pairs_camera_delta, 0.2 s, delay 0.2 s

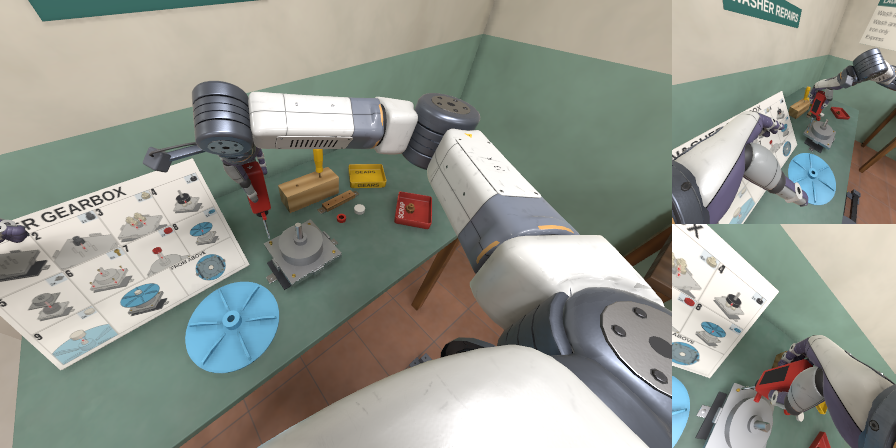R -182 -75 539, 13 62 78, -46 -66 60, 36, tips 16 21 125, 21 72 126, 4 72 126, -12 71 122, -28 68 109. L -447 55 314, 74 43 52, -3 79 -61, 96, tips 15 12 123, 21 -104 125, 4 -106 125, -13 -107 122, -28 -104 102. Base. Head -28 48. Camera 598, 0 -67 -74

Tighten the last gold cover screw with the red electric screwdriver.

R: position x=-2 y=+4 z=-2 rotation rx=-0.2 ry=+0.9 rz=+0.7 grip=-15 thumb thumb_x=-1 thumb_y=+33 thumb_z=-11 index index_x=-1 index_y=-19 index_z=-6 middle middle_x=+0 middle_y=-8 middle_z=-3 ring ring_x=+0 ring_y=-5 ring_z=-1 little little_x=+0 little_y=+1 little_z=+0 | L: position x=+1 y=+0 z=+0 thumb thumb_x=+0 thumb_y=+0 thumb_z=+0 index index_x=+0 index_y=-1 index_z=-1 | base forward=+0 left=+0 turn_left=+0.0 | head pan=+0.1 tilt=+0.0
